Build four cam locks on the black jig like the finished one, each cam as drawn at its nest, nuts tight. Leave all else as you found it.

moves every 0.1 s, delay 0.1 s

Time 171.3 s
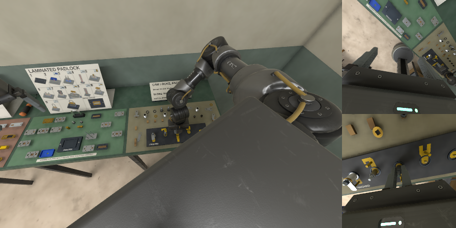C558 R512678333500600500599500512014e548573370 L383587304500600500581500558110e375502244 E464558

R500504500
R500505500
R500504499
R500502499
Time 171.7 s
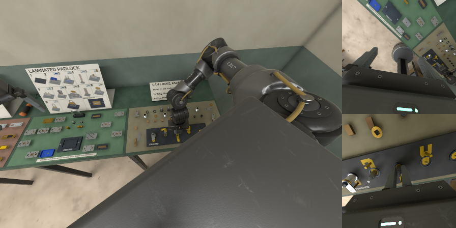C558 R512679333500600500599500511014e548574369 L383587304500600500581500558110e375502244 E464558

hold
hold
R500501500500500500510
R500501500500500500508
hold
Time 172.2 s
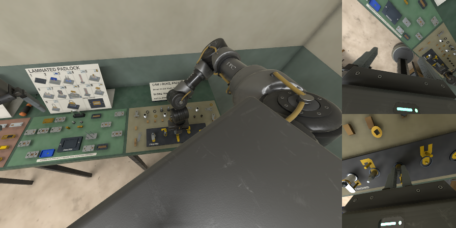C558 R512680333500600500599500512016e548574369 L383587304500600500581500558110e375502244 E464558

hold
hold
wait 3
R500492500
R500484500500500500503
